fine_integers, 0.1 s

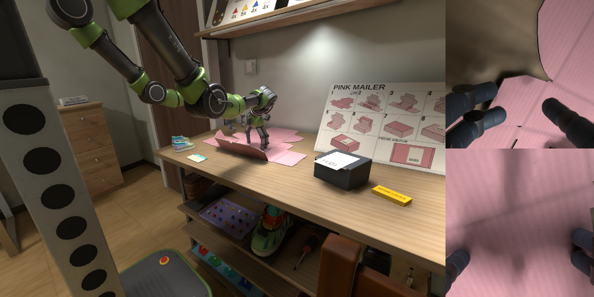R 638 -87 798, 0 -1 -100, -16 -99 1, 91, tips 0 -54 145, 12 53 146, -12 54 146. L 715 109 836, 17 -33 -93, 44 -82 37, 35, tips 0 29 145, 12 -28 146, -12 -19 144. Base. Camera -88 -705 1147, 60 72 -36, 74 -66 -9
63751,-8667,79827,31262,-2469,5,9104,0,-5445,14519,1152,5347,14593,-1151,5390,14602,71473,10872,83566,26864,6737,1244,3538,0,2899,14535,1151,-2811,14633,-1152,-1888,14442,0,0,0

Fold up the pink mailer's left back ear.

63545,-8852,78674,31236,-2476,-33,8766,0,-5249,14528,1152,5142,14720,-1152,5171,14623,71482,11799,82978,26845,6766,1242,3839,0,2952,14492,1151,-2847,14641,-1152,-2603,14598,1,16,7
